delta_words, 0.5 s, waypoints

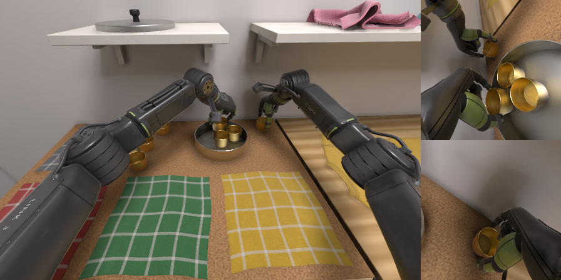R 217 381 617, -5 100 -1, -6 0 100, 48, tips 15 4 124, 15 90 125, 6 44 74, -10 40 66, -22 39 59. L 37 350 567, -17 90 40, -92 0 -39, 35, tips 15 -13 124, 15 -80 125, 6 -45 62, -10 -42 56, -22 -42 51. Base. Head -3 38. Camera 1222, 0 62 79, 100 0 0

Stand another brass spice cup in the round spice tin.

R away 1 tipaway 0 close 1t500500500i500500500m500500500r500500499l500500500 L left 1 down 19 near 1 tipaway 0 close 15t501486499i501515498m500500500r500500501l500500500 B500500500
